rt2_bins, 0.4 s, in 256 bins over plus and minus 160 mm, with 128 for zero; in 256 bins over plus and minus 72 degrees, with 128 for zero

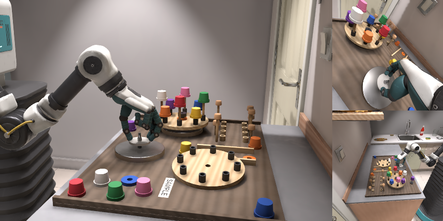R 514 -215 57, 0 0 -100, 99 17 0, 38, tips 15 22 124, 23 73 125, 7 76 125, -10 43 57, -22 41 52. Base. Camera 606 -1037 350, -3 96 -26, 100 3 0

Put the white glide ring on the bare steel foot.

0 128 128 118 128 128 128 193 128 128 128 128 128 128 128 128 128 128 128 128 128 128 128 128 128 128
